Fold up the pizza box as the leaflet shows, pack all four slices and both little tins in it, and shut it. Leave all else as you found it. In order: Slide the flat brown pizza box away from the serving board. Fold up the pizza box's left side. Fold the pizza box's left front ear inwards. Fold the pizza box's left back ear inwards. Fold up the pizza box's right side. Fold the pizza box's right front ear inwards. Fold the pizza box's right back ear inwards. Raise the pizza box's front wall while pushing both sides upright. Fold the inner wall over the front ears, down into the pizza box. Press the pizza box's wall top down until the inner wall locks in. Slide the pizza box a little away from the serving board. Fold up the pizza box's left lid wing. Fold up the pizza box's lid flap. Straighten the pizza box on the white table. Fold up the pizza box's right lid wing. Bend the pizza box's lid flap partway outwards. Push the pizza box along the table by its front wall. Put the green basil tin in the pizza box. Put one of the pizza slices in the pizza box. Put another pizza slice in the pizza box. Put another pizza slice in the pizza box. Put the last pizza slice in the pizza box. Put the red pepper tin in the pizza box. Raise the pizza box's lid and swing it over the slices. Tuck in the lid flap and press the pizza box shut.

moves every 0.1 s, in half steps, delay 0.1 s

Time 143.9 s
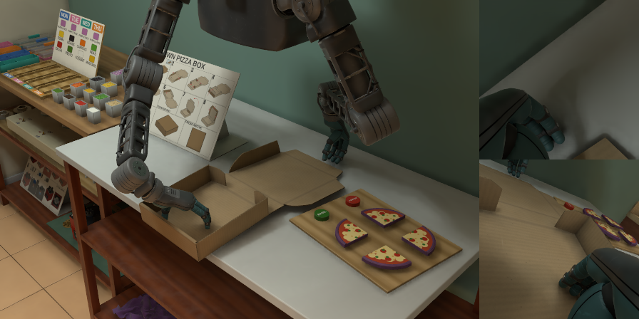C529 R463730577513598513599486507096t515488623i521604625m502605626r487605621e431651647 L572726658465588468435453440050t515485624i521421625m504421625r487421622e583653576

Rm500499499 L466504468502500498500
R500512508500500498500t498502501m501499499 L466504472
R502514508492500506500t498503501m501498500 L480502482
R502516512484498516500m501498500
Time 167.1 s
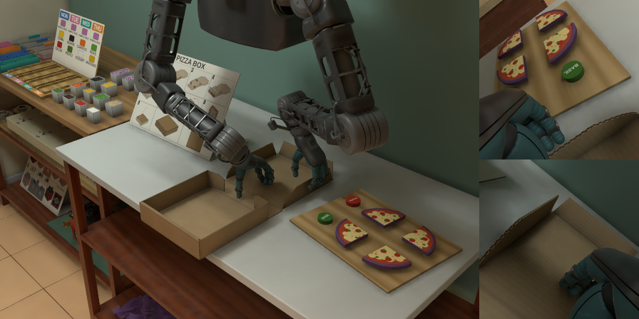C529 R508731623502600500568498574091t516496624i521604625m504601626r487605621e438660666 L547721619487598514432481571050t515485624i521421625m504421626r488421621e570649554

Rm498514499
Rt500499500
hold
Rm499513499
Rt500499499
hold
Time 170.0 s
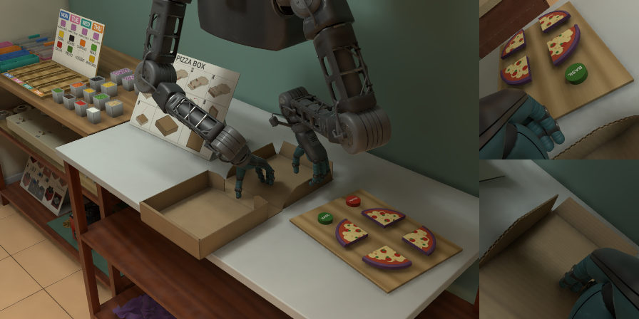C529 R509731624502600500568499573096t516492623i521604625m504609625r487605621e438660667 L548716620485598515431479569050t515485624i521421625m504421626r488421621e572648552

Rm500494503 L520494526498466494500
Rm501493503 L522502528496464494500
Rm501493503 L520502526496464494500
Rm501492503 L520502528498462492500
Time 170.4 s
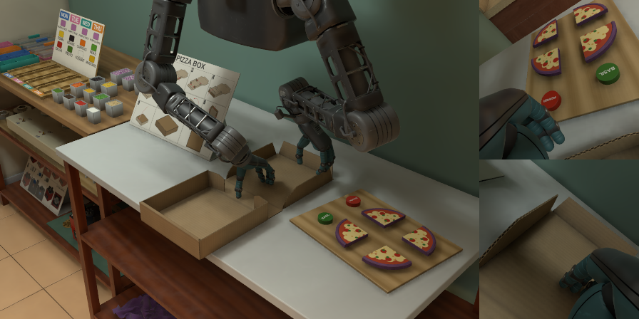C529 R509731624502600500568498573096t516491623i521604625m504608625r487605621e438660667 L552712624485598510417482552050t515485624i521421625m504421626r488421621e577648557

Rt497503501m501491503 L520502526498462492500
L522502528496464492500
Rm501490503 L520502528498464492500
L516502528498464494500
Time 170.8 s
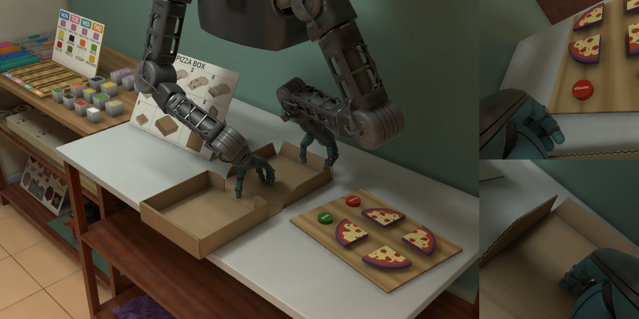C529 R509731624502600501568498573096t516491623i521604625m504607625r487605621e438660667 L556713629489599505405488527050t515485624i521421625m504421626r488421621e581649562

Rm501490503 L514504526498464492500
Rm501489503 L512504528500464492500
Rt497504500 L510502528502464492500
Rm501488503 L510500530502464492500
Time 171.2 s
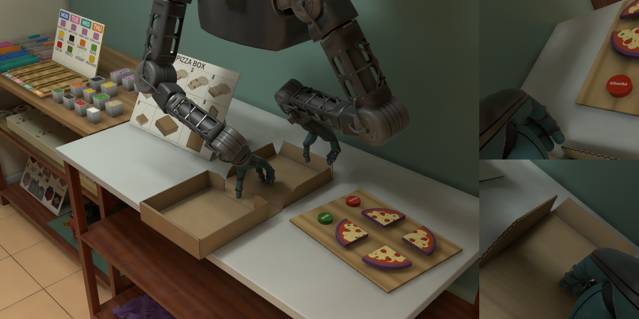C529 R509731624502600501568498573096t516491623i521604625m504607625r487605621e438660667 L560714635494600501400494501050t515485624i521421625m504421626r488421621e585649566

Rt497504500 L506500530502464492500
L502502530502464490500
Rm501487502 L502502530504464490500
Rm501486503 L500502532504464492500
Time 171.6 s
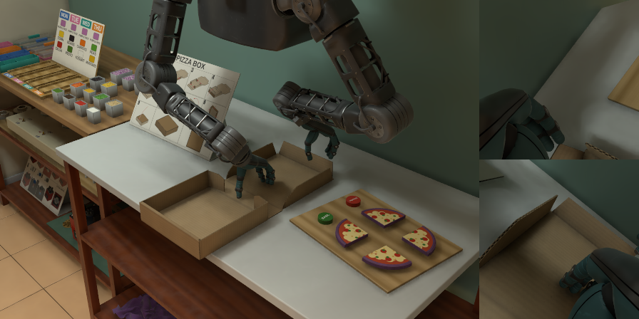C529 R509731624502600501568498573096t515491623i521604625m504607625r487605621e438660667 L561714641500600502403500474050t515485624i521421625m504421626r488421621e588648569

L502502530504464492500
Rm501486503 L500502530504464490500
Rm501486503 L500502530504464490500e522490514
Rm501485503 L500502530504464492500
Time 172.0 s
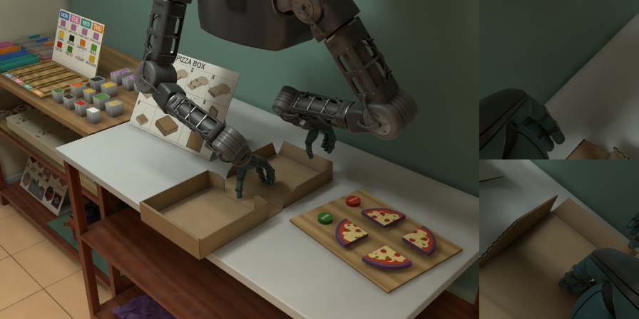C529 R509731624502600501568498573096t515491622i521604625m504606625r487605621e438660667 L562714648506600505414508449050t515485624i521421625m504421626r488421621e591647571

L506512528504470492500
L508530524506478492500
Rm501485503 L516536528506488494500
L526532530504496496500
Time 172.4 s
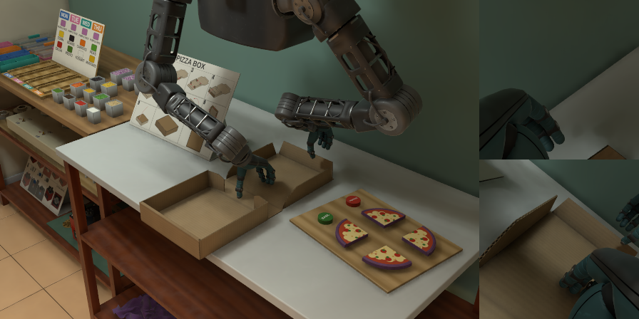C529 R509731624503600501568498573096t515491622i521604625m504606625r487605621e438660667 L563717654511599510428515432050t515485624i521421625m504421626r488421621e594645574

Rt499503501m501484503 L534528534
L536528534
L530532530
L522536522
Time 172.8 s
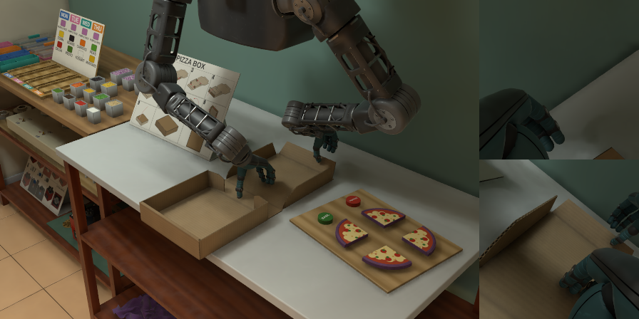C529 R509731624503600501568498573096t515491622i521604625m504605625r487605621e438660667 L569724661512598512430517431051t515486624i521421625m504421626r488421621e595646578

Rm501484502 L512530514t500497501
L506516506t500496501
Lt500496501
Lt500495500
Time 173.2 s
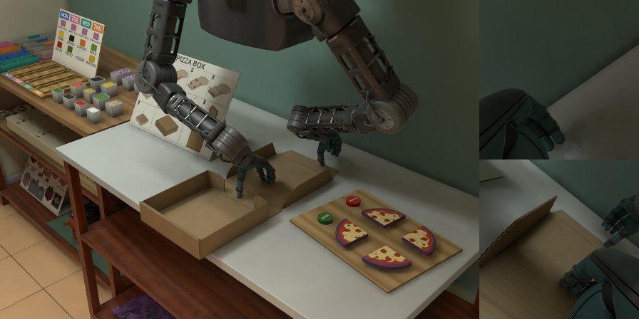C529 R510731625503600501568498573096t515490622i521604625m504605625r487605621e438660667 L572729665512599512430517431052t515488625i521421625m504421626r488421621e594647580

Rt499504501 Lt500494500
Rm501484503 L500510500
Rt500504501 L494496494t500494500
L484470484
L468452470t500496499
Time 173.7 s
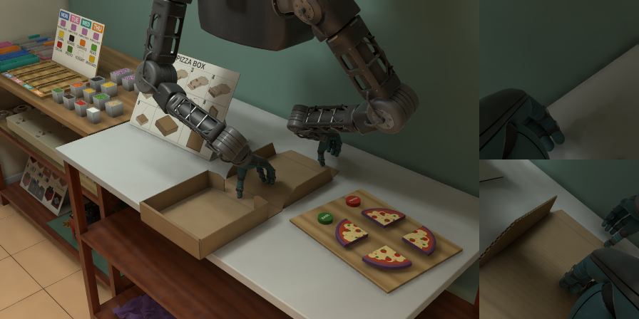C529 R510731625503600501568497573096t515490623i521604625m504604625r487605621e438660667 L572728664512599511429516431049t515485625i521421625m504421626r488421621e594647580

L452450454t500501499
L456466458t500503500
L476486478
L494498496t500502500
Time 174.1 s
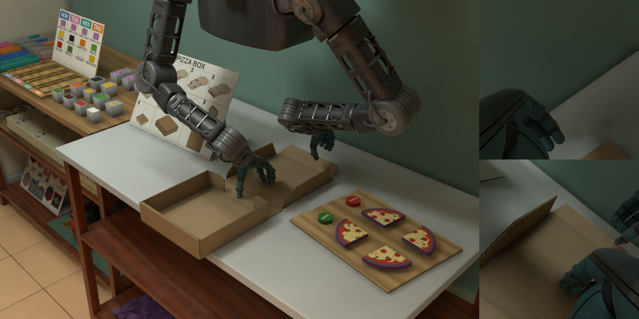C529 R510731624503600501568498573096t515490623i521604625m504605625r487605621e438660667 L564719656512598512430517431047t515483624i521421625m504421626r488421621e594646574

hold
Lt500501500
hold
hold
hold
hold
Rm500484503
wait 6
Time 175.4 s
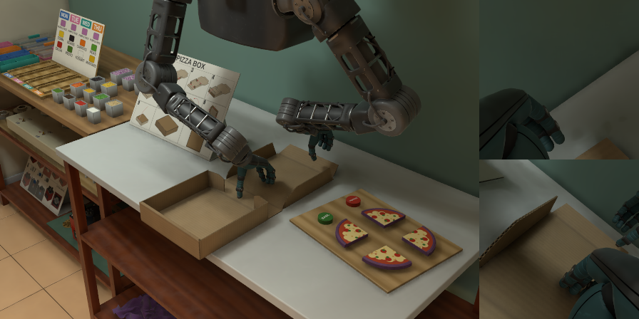C529 R510731625503600501568497574096t515490623i521604625m504604625r487605621e438660667 L564719656512598512430517431050t515485624i521421625m504421626r488421621e594646574

hold
hold
Rt501504501
Rm501484502
hold
hold
hold
hold
hold
hold
hold
hold
hold
hold
hold
hold
hold
hold
hold
Rm501485503
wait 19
Rm500484502
hold
hold
hold
hold
hold
Rt501504501
hold
Rm501485503
hold
hold
hold
hold
hold
hold
L504504504488500510500
L510506510478500522500
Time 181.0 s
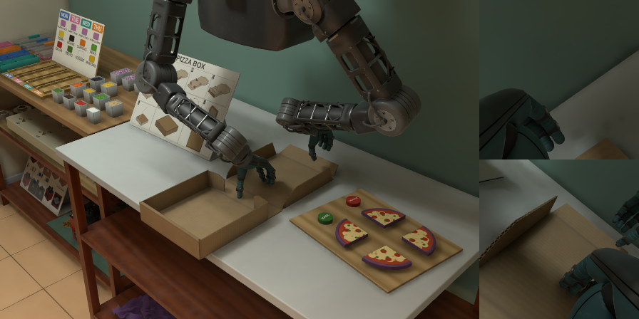C529 R510731625503600501568497574096t515490623i521604625m504604625r487605621e438660667 L564719656512598512430517431050t515485624i521421625m504421626r488421621e594646574

L512506514474500528500
L510506512474500528500e526486524
L510508512474500528500
L512508514474500526500
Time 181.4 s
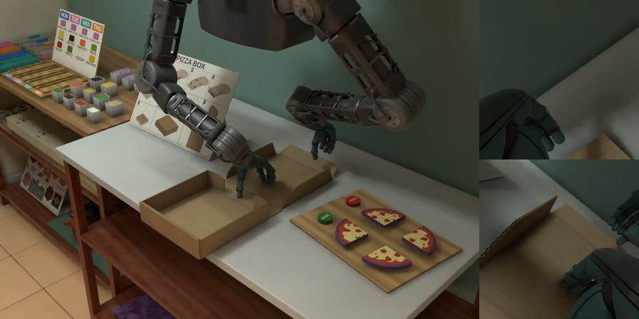C529 R510731624503600501568497574096t515490623i521604625m504605625r487605621e438660667 L565720657495600495429492430050t515485624i521421625m504421626r488421621e598644577

L510512512474500528500
L508514512474500528500
L508514508474500528500
L506516506474500526500
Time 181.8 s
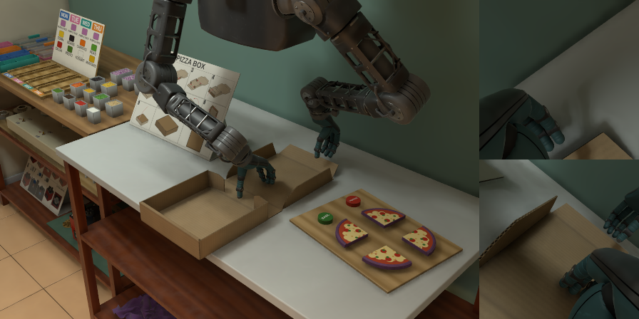C529 R510731624503600501568497574096t515490623i521604625m504605625r487605621e438660667 L567722659475594476433465434050t515485624i521421625m504421626r488421621e601642584

L504516506474500526500
L498516500476500526500
Rm500484502 L486510488484500518500
L472504474492500508500
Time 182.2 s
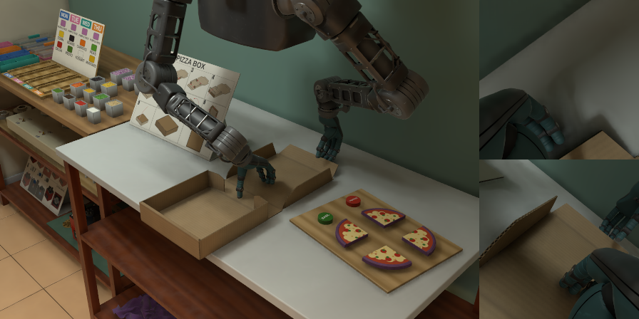C529 R510731625503600501568497574096t515490623i521604625m504604625r487605621e438660667 L567725660459581459442442443050t515485624i521421625m504421626r488421621e602642590

L470498472506500494500
L480494478518500480500
L484492482526500474500
L482492484526500474500
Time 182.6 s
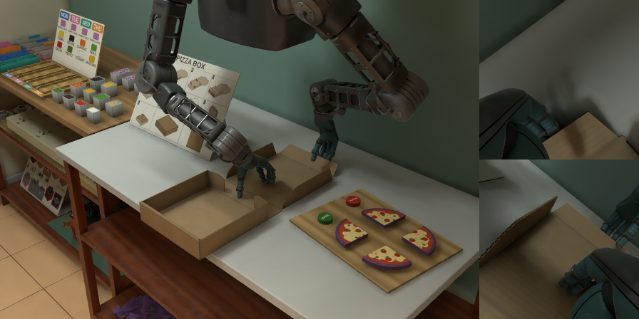C529 R510731625503600501567497574096t515490623i521604625m504604625r487605621e438660667 L563725655461584461440445441050t515485624i521421625m504421626r488421621e601642586

L480494482526500474500
L478494480526500474500
Rm501485503 L474492476524500476500
L476490480518500482500
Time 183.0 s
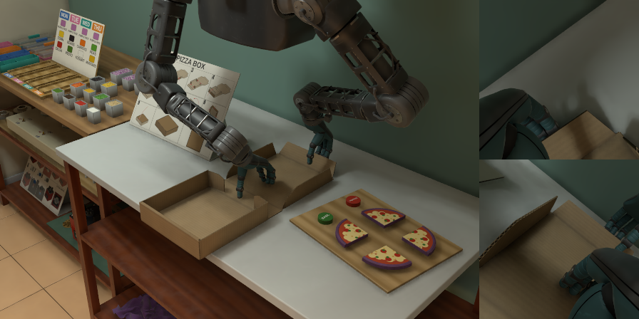C529 R510731625503600501567497574096t515490623i521604625m504604625r487605621e438660667 L560724652479595479432470433050t515485624i521421625m504421626r488420621e599643579

Rm501486503 L502496506506500494500
L528504530494500506500i501501500m500501499
L530504530
hold
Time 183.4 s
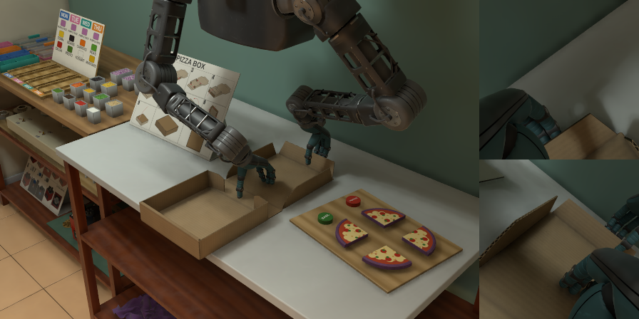C529 R510731624503600501568498574096t515491623i521604625m504605625r487605621e438660667 L560723653484598485431478432050t515485624i521421625m504421626r488421621e598643578

hold
L498500500i499500500
Rt500503500
hold
hold
